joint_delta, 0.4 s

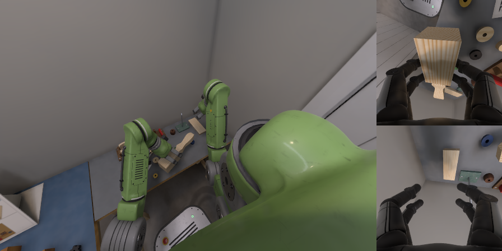R joints 31 -17 65 97 117 151 0, 456 -420 189, 44 -26 -86, 12 96 -23, 71, tips 19 -44 146, 18 43 146, -18 44 146, -18 -44 146. L joints -39 -7 63 71 134 157 1, 371 -148 110, -10 -36 -93, 94 26 -20, 51, tips 18 34 146, 18 -33 146, -18 -35 146, -18 33 146. Torso joints 675. Base. Camera 95 -47 678, 52 -38 -77, -59 -81 0

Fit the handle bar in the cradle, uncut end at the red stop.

R500500499500500500500501t500500500i500500500m500500500r500500500 L484461541586387563705485t500485497i500521495m500521495r500478494
